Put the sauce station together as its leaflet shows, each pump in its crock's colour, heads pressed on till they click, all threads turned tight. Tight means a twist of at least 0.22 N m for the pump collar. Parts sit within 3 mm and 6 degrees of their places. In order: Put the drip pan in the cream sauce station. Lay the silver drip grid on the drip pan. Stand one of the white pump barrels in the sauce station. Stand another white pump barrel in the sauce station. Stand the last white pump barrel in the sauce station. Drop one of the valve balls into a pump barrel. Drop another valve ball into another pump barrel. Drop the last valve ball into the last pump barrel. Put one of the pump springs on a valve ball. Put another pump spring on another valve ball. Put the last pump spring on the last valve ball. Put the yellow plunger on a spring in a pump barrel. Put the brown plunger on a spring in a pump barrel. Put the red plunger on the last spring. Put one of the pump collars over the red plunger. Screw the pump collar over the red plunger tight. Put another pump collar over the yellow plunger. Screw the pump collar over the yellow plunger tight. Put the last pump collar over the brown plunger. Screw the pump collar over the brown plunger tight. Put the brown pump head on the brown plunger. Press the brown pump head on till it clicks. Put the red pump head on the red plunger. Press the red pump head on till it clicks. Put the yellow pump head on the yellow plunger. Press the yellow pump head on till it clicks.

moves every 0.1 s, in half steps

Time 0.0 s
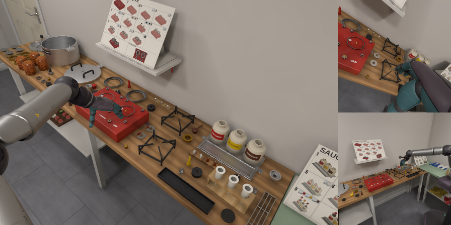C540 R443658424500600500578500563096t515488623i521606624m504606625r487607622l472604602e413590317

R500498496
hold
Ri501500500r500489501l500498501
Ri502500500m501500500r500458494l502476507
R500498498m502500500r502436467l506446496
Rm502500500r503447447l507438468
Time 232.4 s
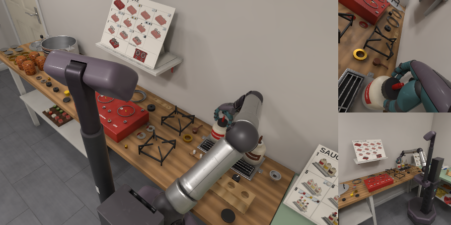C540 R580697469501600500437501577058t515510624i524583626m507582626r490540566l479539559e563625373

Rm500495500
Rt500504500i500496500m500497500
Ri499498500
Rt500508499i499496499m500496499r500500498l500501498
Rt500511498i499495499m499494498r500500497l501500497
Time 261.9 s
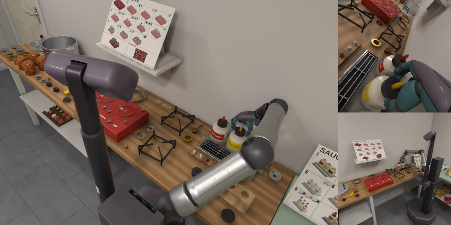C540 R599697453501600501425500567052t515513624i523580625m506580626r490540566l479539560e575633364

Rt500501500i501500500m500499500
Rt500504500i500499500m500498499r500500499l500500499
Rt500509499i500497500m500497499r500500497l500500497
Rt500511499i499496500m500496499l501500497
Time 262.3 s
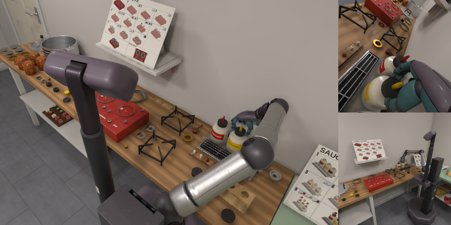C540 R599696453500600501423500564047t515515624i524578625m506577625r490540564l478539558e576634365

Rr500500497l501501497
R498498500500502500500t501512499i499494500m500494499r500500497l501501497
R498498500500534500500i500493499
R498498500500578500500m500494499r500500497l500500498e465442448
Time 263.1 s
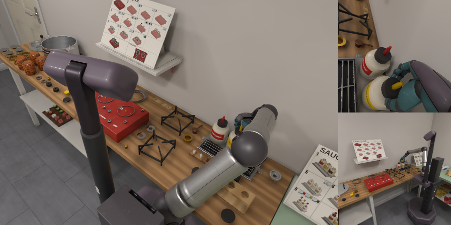C540 R599697453500600499493501600046t514515624i524576625m506576625r490541558l478540552e562618356

R498500498502636498500t502511499
R498500498502624498500t503512499i500496500m500495499r500501499l500501499
R498498498502612498500t503510499m500496499r500501499
R498498498502606498500t503509499i500497499
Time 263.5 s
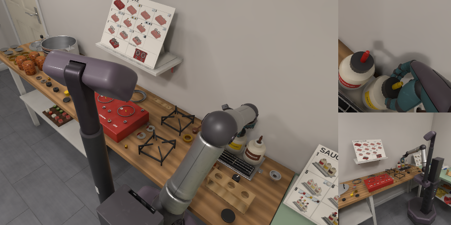C540 R599697453499600500557501582046t514516624i524577626m506576625r490542557l478542551e541607364

R498498498502606498500t503507499m500497499r500501500
R498496500500606498500t503506499i499498499l501500501
R498496500500616498500t503509499i499496500m500495499r500500501
R498496500498630498500t503511499i499494500m500494499
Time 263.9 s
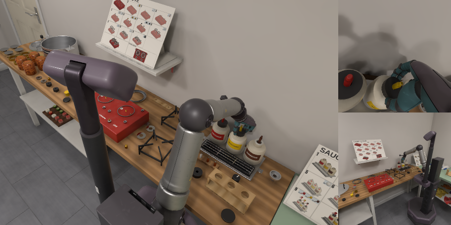C540 R599697453498600501593501536047t515516624i524577625m506577625r490542557l479542552e526607376

R498494500498632496500t503512499r500501499l500500499
R498496500498622496500t503511499
R498496500498590496500t501505500i500497500m500497500r500500499l500500499
R498498500498554498500t500499500i500501500m500501500r500499501l500500501
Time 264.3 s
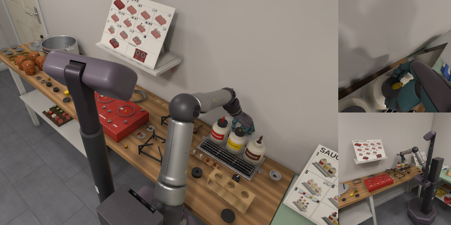C540 R599697453500600501598501480047t515516624i524577626m506577625r490543556l478542551e519614391

R498498500498496500500t500498500i500503500m500503500
R500500500498436500500t501496500i500505500m500504500
R500498498498392500500t501495500i500505500m500505500r500500502l501499502
R498498496500372500500r500499504l501498503
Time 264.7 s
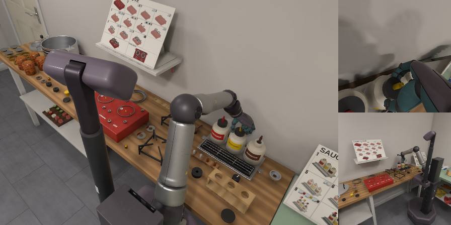C540 R599697454499600500600501506056t515511624i524583626m506582626r490542558l478541553e519612388

R498498496500370498500t500498500l500499502
R498498498502378498500l501498503
R500496498502388496500r500500502l501498503
R502494498502394496500
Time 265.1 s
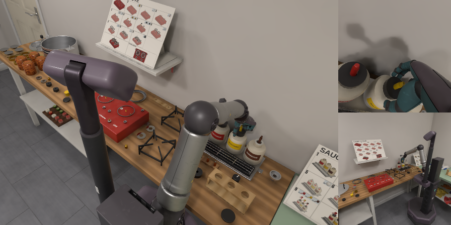C540 R599698453499600499575501566059t515510624i524583626m506583625r490541562l479538557e529606373

R502494496502394498500r500500502l500500502
R502496498502392498500r499500502e626528416
R502496498502384500500
R502492498504370500500r500500502l500500501
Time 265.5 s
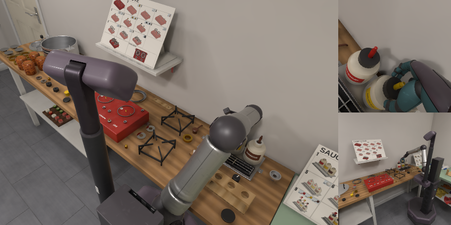C540 R599698453501600498526502597059t515510624i524583626m506583625r490541564l479539558e546609361

R502490498504358502500l500500501
R502490498504348502500
R502494496504354502500r500499501
R502498494504370502500
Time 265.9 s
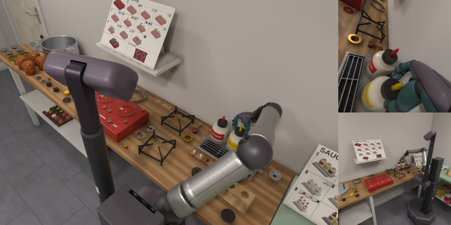C540 R599697454501600500451501587059t515510624i524583626m506583625r490540566l479539559e568624357

R500500494502400502500t500505500i500496500m500495500
R500500494500438502500
Rt500505500i500496500m500495500
Rt500501500i500500499m500499500
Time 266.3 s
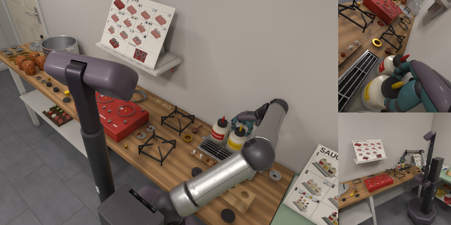C540 R600697453501600500424500565050t515514624i524580626m506578626r490540566l479539559e576634364

R498498498t500504499i500499499m500499499r500500499l500501500
Rt501508499i500497500m500497499r500500497l501501498
Rt501511499i499495500m500495499
R498498500r500500497l501501497
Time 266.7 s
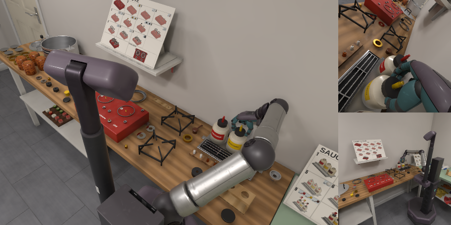C540 R600697453500600500423500564047t515516624i524578625m506578625r490540564l479539558e576635364

Rt500511499i500494499m500493499r500500497
Rt500512499r500500497l500500498
R498498500502506500500r500500497l500500498
R498498500502542500500r500500497l500500498
R498498500500586500500t501513498m500495499l500501498
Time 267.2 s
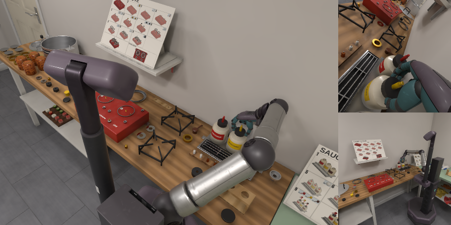C540 R600697453500600500424500565046t515516625i524577625m506576625r490540560l479540555e576634363

R498498498500624500500i499496500r500501497l500501498
R498498498500644500500
R498500498502648500500
R498500498502646500500t501512498r499501499l500501498
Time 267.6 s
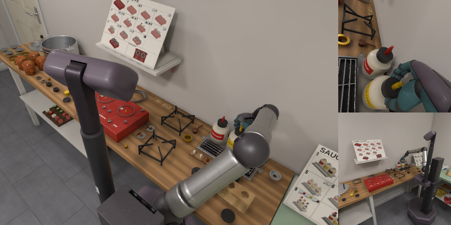C540 R599697453500600499488501599046t514515624i524576625m506576625r490541557l478541552e562618356

R498500498502634500500
R498498498502622498500
R498498498502612498500t503513498r500502499
R498498500502606498500
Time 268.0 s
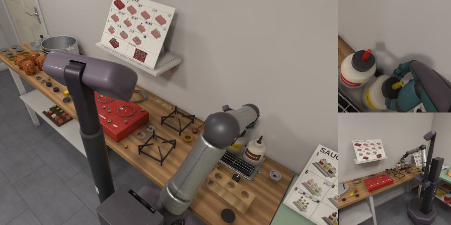C540 R599697453499600499554501584046t514516624i524577625m506577625r490542556l478542551e540607365

R498498500502604498500
R498496500500606498500
R498496500500618498500
R498496500498632498500
